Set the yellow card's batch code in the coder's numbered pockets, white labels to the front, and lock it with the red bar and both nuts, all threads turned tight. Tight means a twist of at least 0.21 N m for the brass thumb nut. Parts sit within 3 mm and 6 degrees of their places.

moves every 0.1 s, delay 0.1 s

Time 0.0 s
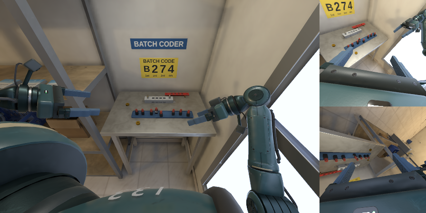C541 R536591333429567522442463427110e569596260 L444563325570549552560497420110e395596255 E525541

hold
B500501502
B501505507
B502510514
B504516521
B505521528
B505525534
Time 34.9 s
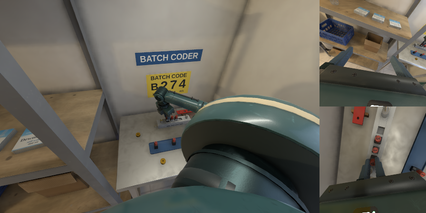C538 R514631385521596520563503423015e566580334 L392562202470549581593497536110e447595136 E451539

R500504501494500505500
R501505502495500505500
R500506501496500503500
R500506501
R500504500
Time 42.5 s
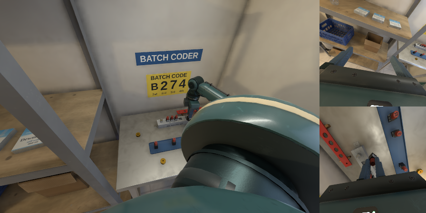C539 R547619380501600498487499401014e589573320 L394559204471549582594497535110e447592137 E451539

R479505516500528500500
R485504512501518500500
R492502506501509500500
R497501502
R500500500500501500500
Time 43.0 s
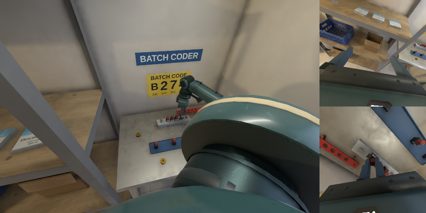C538 R536624386501600499460499408014e580577327 L392562202470549581593497536110e447595136 E451539

R500500500
hold
hold
R500503504501500502500
R500506508503500504500
R499511510504501506500
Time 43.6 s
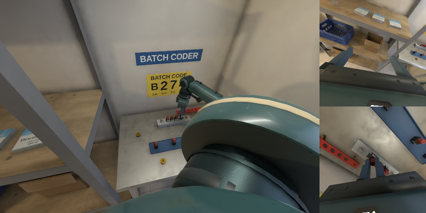C538 R536624387500600499459499409014e580577327 L392562202470549581593497536110e447595136 E451539

R499514509505501506500
R499514506504501505500
R499511502
R500506500
R501503499
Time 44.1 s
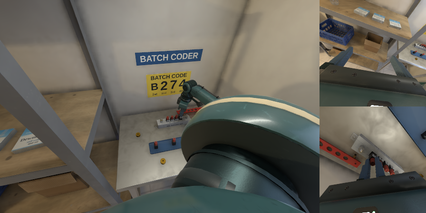C538 R536631390492600505458502409014e579582323 L392562202470549581593497536110e447595136 E451539

R502501499
R502501499499500499500
R500502500498500497500
R498503501496500494500
R497505501496500494500
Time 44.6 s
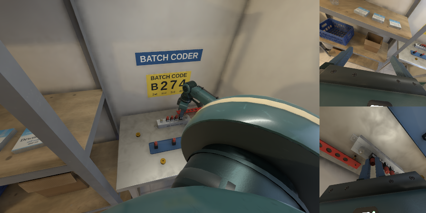C538 R536632390495600504458501409014e578581325 L392562202470549581593497536110e447595136 E451539

R497505501497500495500
R499505501498500497500
R499504501
R500503500
hold
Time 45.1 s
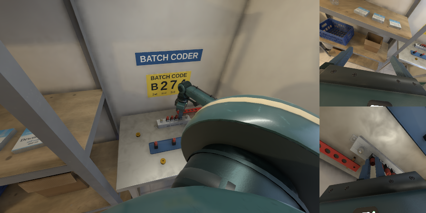C538 R536634391501600499458500409014e575580328 L392562202470549581593497536110e447595136 E451539

hold
R500502500500500500534
hold
hold
hold
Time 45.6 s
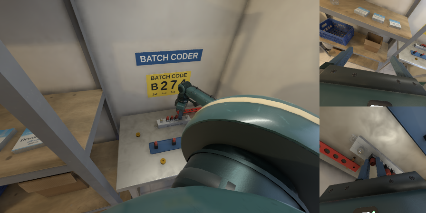C538 R536634391501600499458500409028e575581328 L392562202470549581593497536110e447595136 E451539

hold
hold
hold
hold
R500497500
R500489500
